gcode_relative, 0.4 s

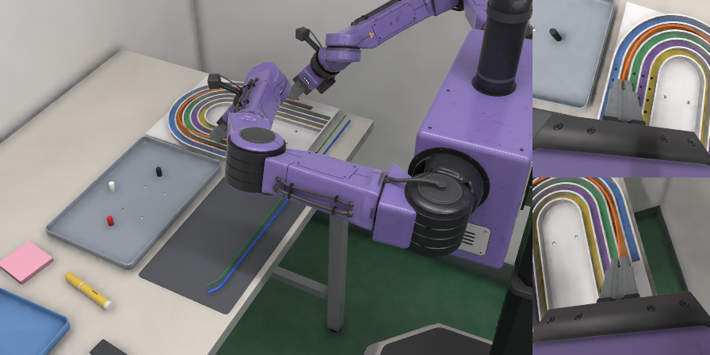R 526 -261 853, 62 -10 -78, -15 -99 0, 2. L 617 -49 853, 62 1 -78, 2 -100 0, 3. Base. Camera -55 991 1816, 35 -66 -67, -90 -44 -4

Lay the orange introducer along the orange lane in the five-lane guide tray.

T1 G91 G1 X3.0 Y-6.3 Z-14.9 A1.8 B10.9 C2.7 S17.3
T2 G91 G1 X2.9 Y-0.6 Z-15.5 A-0.2 B11.0 C-1.2 S3.7
